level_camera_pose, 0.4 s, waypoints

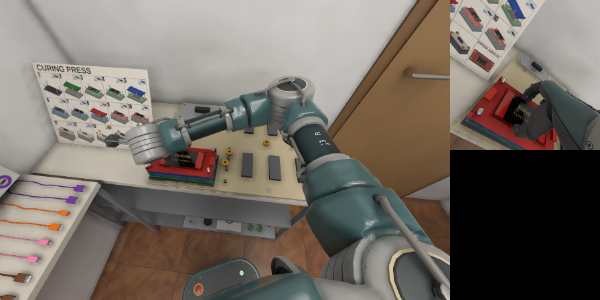R -165 480 336, 0 100 2, 12 -2 99, 58, tips 15 10 124, 23 83 125, 7 83 125, -10 40 66, -21 39 60. Base. Head -17 53. Camera 575, 0 80 59, 100 0 0
R459620334500600502512498599058t500500500i500500500m500500500r500500500l500500500 B500500500 E500500

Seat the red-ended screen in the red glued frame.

R459620334499600502512498599051t500504500i500497500m500497500
